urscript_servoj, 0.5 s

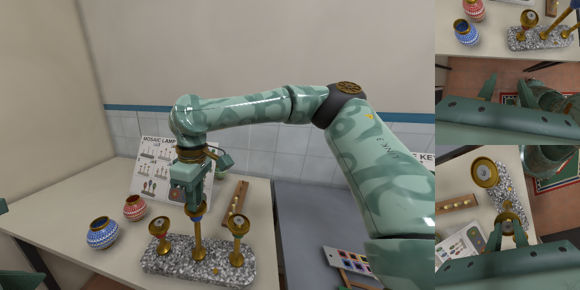R joints 148 39 -117 109 152 -100 57, 471 -182 223, 0 0 -100, -56 83 0, 24. L joints 88 42 -55 123 119 -105 -134, 484 97 180, 23 -45 -86, -89 -46 0, 45. Torso joints 208. Base. Head -36 20. Camera 202 -55 481, 76 -55 -34, -59 -81 0
servoj([2.5808, 0.6861, -2.0468, 1.9103, 2.6561, -1.7367, 0.9928]) # right
rq_move(199) # right
servoj([1.5295, 0.7411, -0.9528, 2.1444, 2.0692, -1.8402, -2.3328]) # left
rq_move(151) # left
set_torso([0.208])
set_base([0.000, 0.000, 0.0000])
set_head([-0.6278, 0.3499])

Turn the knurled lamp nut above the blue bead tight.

servoj([2.5789, 0.6878, -2.0413, 1.9106, 2.6584, -1.7430, 0.9999]) # right
rq_move(174) # right
servoj([1.5309, 0.7412, -0.9526, 2.1445, 2.0703, -1.8408, -2.3322]) # left
set_head([-0.6261, 0.3507])
